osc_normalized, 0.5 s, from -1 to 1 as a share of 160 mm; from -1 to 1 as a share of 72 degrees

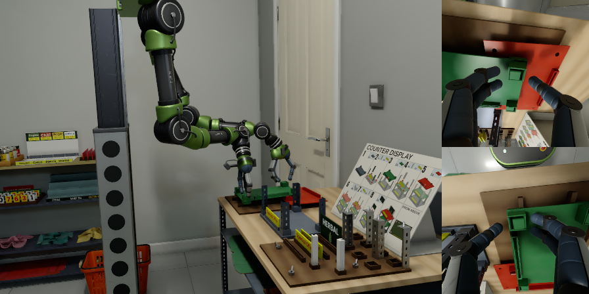R 397 -90 73, 4 1 -100, -1 100 1, 44, tips 0 -29 146, 12 32 147, -12 32 147. L 605 42 87, 5 -23 -97, 100 3 4, 43, tips 0 30 145, 12 -32 147, -12 -28 147. Base. Camera 16 -1549 474, 19 97 -14, 98 -19 -3

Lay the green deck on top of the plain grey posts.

[0.309, -0.139, 0.066, 0.208, -0.044, -0.482, 0.36, 0.000, 0.000, 0.000, 0.000, -0.007, 0.001, 0.000, 0.000, 0.000, -0.506, 0.039, 0.121, -0.073, 0.057, 0.432, 0.35, 0.000, 0.000, 0.000, 0.000, 0.011, 0.001, 0.000, 0.000, 0.000, 0.000, 0.000, 0.000]
